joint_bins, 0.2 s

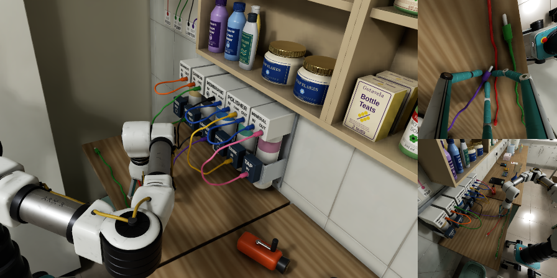R joints 92 61 -88 120 -96 79 112, 464 -167 16, 16 13 -98, -61 79 0, 27, tips 0 -21 200, 15 10 199, -18 10 199. Torso joints 292. Base. Camera 126 -899 780, 51 67 -54, 82 -57 8

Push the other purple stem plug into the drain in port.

128 128 128 128 128 128 128 42 128 128 128 128 128 128 128 128 128 128 128 128 128
